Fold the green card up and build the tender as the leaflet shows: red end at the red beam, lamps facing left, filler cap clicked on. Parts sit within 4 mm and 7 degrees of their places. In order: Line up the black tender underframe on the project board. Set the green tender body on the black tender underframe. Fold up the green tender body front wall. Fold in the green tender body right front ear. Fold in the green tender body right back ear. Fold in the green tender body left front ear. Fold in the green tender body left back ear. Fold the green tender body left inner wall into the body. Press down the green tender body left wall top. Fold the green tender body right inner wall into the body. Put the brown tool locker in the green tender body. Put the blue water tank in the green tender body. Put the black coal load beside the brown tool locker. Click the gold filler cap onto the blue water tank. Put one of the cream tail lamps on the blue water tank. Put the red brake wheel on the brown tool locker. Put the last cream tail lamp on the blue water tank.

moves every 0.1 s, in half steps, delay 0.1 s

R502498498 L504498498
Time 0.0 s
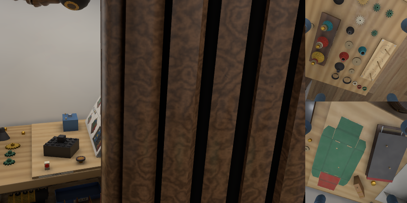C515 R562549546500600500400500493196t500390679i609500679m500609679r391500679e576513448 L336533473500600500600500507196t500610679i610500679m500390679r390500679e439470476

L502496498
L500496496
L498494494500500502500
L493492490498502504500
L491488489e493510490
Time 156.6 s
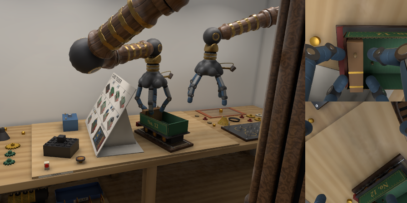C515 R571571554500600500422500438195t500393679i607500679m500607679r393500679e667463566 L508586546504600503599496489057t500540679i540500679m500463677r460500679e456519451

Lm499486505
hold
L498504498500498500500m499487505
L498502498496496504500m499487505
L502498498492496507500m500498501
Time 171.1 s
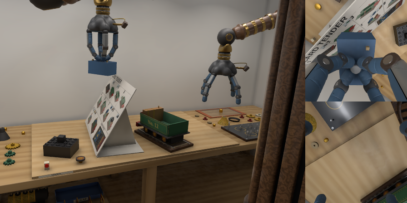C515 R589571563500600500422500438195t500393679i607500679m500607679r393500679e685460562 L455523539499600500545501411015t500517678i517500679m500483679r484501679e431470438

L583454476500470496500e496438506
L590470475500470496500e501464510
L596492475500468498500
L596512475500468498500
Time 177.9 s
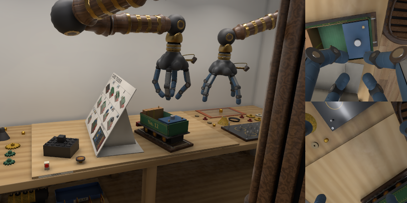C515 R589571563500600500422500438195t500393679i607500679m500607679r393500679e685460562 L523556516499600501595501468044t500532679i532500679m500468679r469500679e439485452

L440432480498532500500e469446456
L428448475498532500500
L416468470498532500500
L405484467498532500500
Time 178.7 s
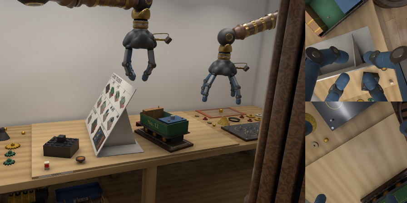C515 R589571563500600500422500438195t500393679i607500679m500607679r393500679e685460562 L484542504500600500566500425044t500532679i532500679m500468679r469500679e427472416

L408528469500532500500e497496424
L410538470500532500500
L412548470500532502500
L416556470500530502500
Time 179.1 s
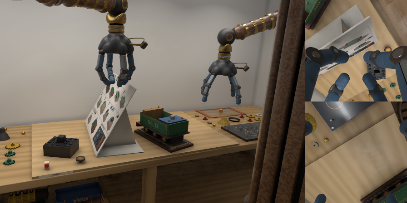C515 R589571563500600500422500438195t500393679i607500679m500607679r393500679e685460562 L466549498501600500548500412044t500532679i532500679m500468679r469500679e427473399

L418560470500530502500e507516457
L418562472500532502500e506510466
L420562472500532502500e506512472
L420562472500532502500e506514475
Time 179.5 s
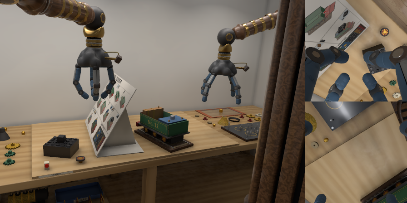C515 R589571563500600500422500438195t500393679i607500679m500607679r393500679e685460562 L447563492501600500526500403044t500532679i532500679m500468679r469500679e429476389

L418562472500532502500e505512484
L420562472500530502500
L426558473500528502500
L436556478500526502500
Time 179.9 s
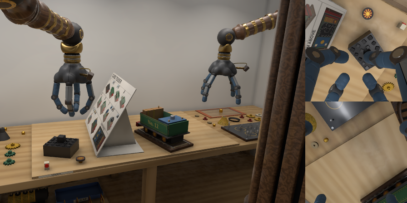C515 R589571563500600500422500438195t500393679i607500679m500607679r393500679e685460562 L426579485500600499500499400044t500532679i532500679m500468679r469500679e430479385

L461552487500516502500
L488542495502506502500
L502524498e501510510
L504504498500500502500e499500508
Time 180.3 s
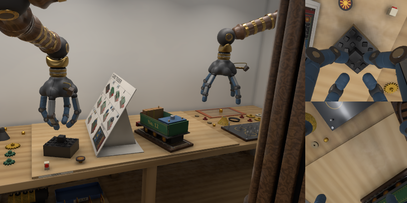C515 R589571563500600500422500438195t500393679i607500679m500607679r393500679e685460562 L421589484500600500492500400044t500532679i532500679m500468679r468500679e431484385

Le499500508
hold
hold
L502498500
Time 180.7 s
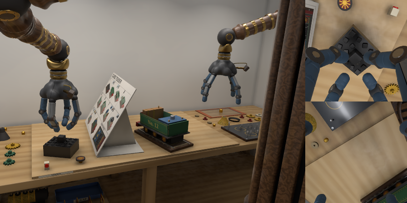C515 R589571563500600500422500438195t500393679i607500679m500607679r393500679e685460562 L421589484500600500492500400044t500532679i532500679m500468679r468500679e431483385

hold
L504498502
hold
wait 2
L502512498
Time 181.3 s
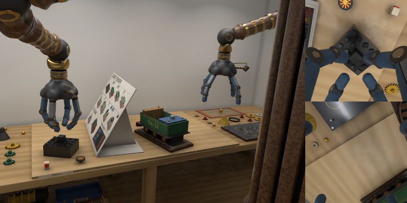C515 R589571563500600500422500438195t500393679i607500679m500607679r393500679e685460562 L421589484500600500492500400044t500532679i532500679m500468679r468500679e431484386

L502528498
L502536500
L502536500
L504532498
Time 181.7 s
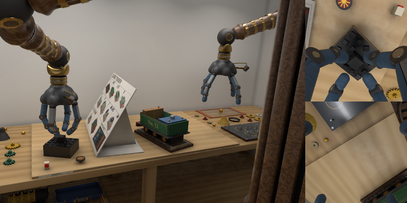C515 R589571563500600500422500438195t500393679i607500679m500607679r393500679e685460562 L421597484500600500492500400044t500532679i532500679m500468679r468500679e432488387

L504522498
L502510500
hold
hold
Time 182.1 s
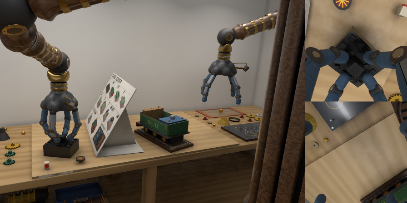C515 R589571563500600500422500438195t500393679i607500679m500607679r393500679e685460562 L421600484500600500492500400044t500532679i532500679m500468679r469500679e433490387

Lt500498500i497500500m500503500r502500500
L504498498t500496500i495500500m500505500r505500500
Lt500496500
Lt500496500i495500500m500505500r505500500
Lt500496500i495500500m500505500r505500500
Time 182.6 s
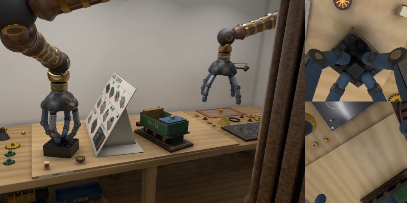C515 R589571563500600500422500438195t500393679i607500679m500607679r393500679e685460562 L421600484500600500492500400035t500528679i527500679m500473679r473500679e433490387

Lt500496500i495500500m500505500r505500500
Lt500496500i495500500m500505500r505500500
Lt500496500i495500500m500505500r505500500
Lt500496500i495500500m500506500r505500500
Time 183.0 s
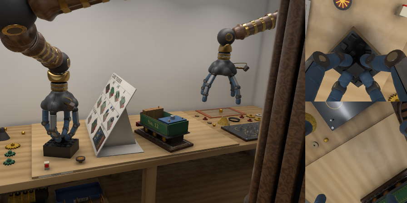C515 R589571563500600500422500438195t500393679i607500679m500607679r393500679e685460562 L421600484500600500492500400025t500523679i522500679m500478679r478500679e433490387

Lt500496500i499500499m500500499r501500499
Lt500498499i495500498m500505498r505500498
Lt500494497i488500494m500512494r512500494
L502498500t500490494i482500490m500519490r518500490
Lt500489493i481500489m500519489r519500489
hold
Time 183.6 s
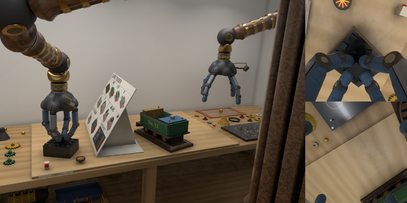C515 R589571563500600500422500438195t500393679i607500679m500607679r393500679e685460562 L421600484500600500492500400021t500520678i520501679m500480679r480501679e433490387

Li482499490m500518490r518499490
hold
hold
L504474500e494482504
L510448503500498500500e490470503
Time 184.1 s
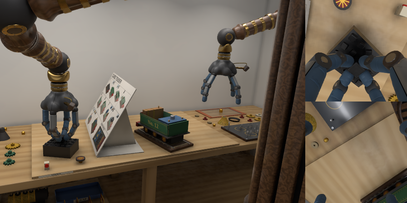C515 R589571563500600500422500438195t500393679i607500679m500607679r393500679e685460562 L421599484500600500492500400021t500520678i520501679m500480679r480501679e432489387

L527428512500494500500e490468505
L548418523500490500500e489466513
L558414528500488500500
L562414532500486500500
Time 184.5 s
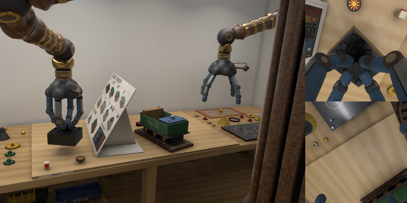C515 R589571563500600500422500438195t500393679i607500679m500607679r393500679e685460562 L429581488499600500499500400021t500520678i520501679m500480679r480501679e430481388

L562414532500486498500
L562412530498486498500e488466535
L562412530498486498500e489464539
L562414532500486498500e489462543
